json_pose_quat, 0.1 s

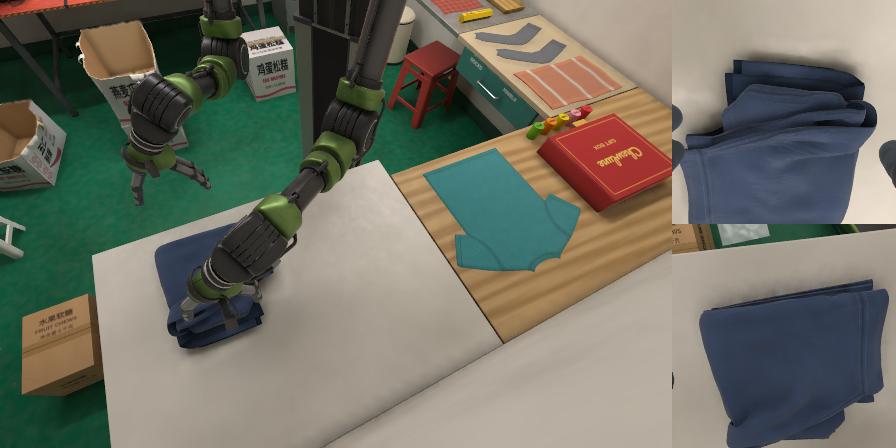R 526 -84 253, 0 0 -100, -80 60 0, 126, tips 0 -75 146, 12 74 147, -12 74 147. L 675 172 225, 9 -11 -99, 79 -60 14, 116, tips 0 66 146, 12 -66 147, -12 -67 147. Base. Camera 733 429 865, -46 -20 -87, -48 87 5
{"right": {"position": [0.526, -0.084, 0.253], "rotation": [0.001, -0.448, 0.894, -0.001], "gripper": 0.126, "thumb": [0.000, -0.075, 0.146], "index": [0.012, 0.074, 0.147], "middle": [-0.012, 0.074, 0.147]}, "left": {"position": [0.675, 0.172, 0.225], "rotation": [0.071, 0.893, 0.443, 0.018], "gripper": 0.116, "thumb": [0.000, 0.066, 0.146], "index": [0.012, -0.066, 0.147], "middle": [-0.012, -0.067, 0.147]}, "base": [0.000, 0.000, 0.000]}

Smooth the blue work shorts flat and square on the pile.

{"right": {"position": [0.527, -0.084, 0.253]}, "left": {"position": [0.657, 0.177, 0.205], "rotation": [0.120, 0.889, 0.441, 0.029], "gripper": 0.105, "thumb": [0.000, 0.063, 0.146], "index": [0.012, -0.062, 0.147], "middle": [-0.012, -0.063, 0.147]}}
